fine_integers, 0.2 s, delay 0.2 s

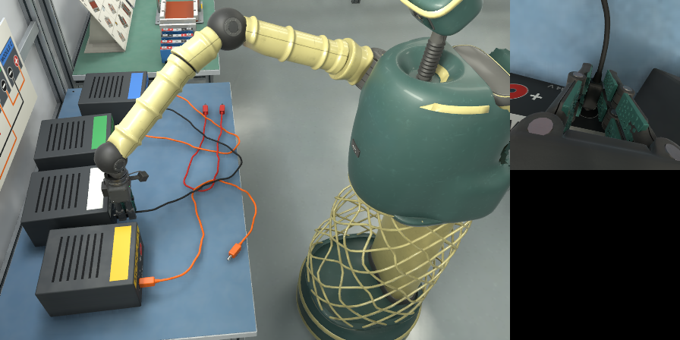R 914 1 910, 0 0 -100, 0 100 0, 20. Camera 712 899 1978, -15 -68 -72, -98 19 2
91438,121,91033,48,31404,35,2005

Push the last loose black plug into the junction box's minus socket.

92760,135,91033,39,31368,37,0
